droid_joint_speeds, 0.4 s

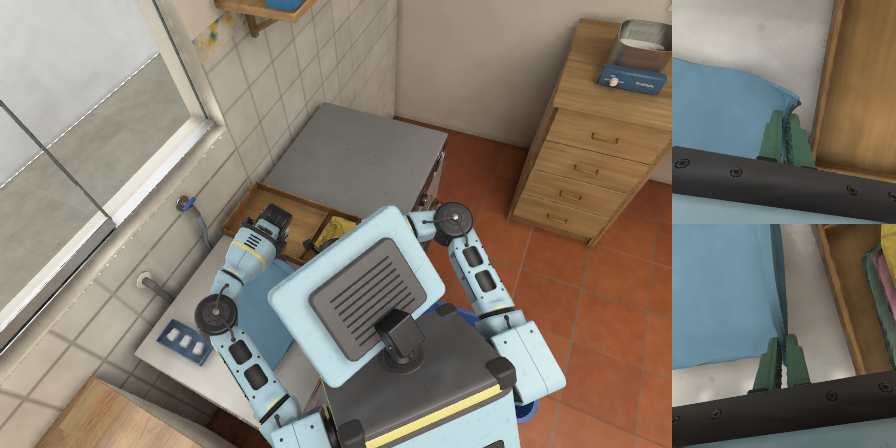R joints 137 8 -94 97 -87 67 55, 483 102 930, 19 32 -93, 59 -79 -16, 7. L joints 139 23 -105 73 89 -94 -96, 641 209 932, 13 30 -95, 61 -78 -16, 7. Torso joints 324. Base. Camera -86 140 2023, 56 -13 -82, -35 -93 -10

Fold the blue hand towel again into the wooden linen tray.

[0.10, -0.01, 0.08, -0.18, 0.12, 0.15, -0.20, 0.94, 0.11, -0.05, 0.01, -0.15, 0.04, 0.03, -0.07, 0.94, 0.000, 0.000, 0.000, 0.000]
